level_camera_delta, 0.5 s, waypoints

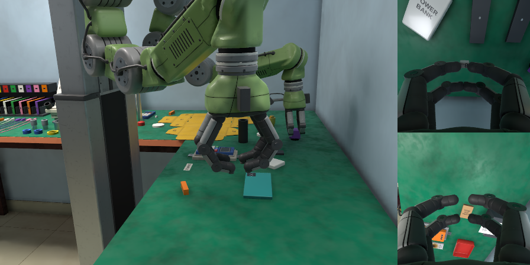R 53 198 484, 0 100 0, 99 0 11, 14, tips 18 -15 130, 18 15 130, -18 14 130, -18 -14 130. L 314 318 1070, 9 100 -1, 17 0 99, 9, tips 18 13 131, 18 -12 131, -18 -6 130, -18 6 130. Base. Camera 398, -1 27 96, 100 3 0

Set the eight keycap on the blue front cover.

R499499501500500500501t500499500i500500501m500500500r500500500 L500500500500500500491t500496498i500507496m500503498r500497498 B424480501
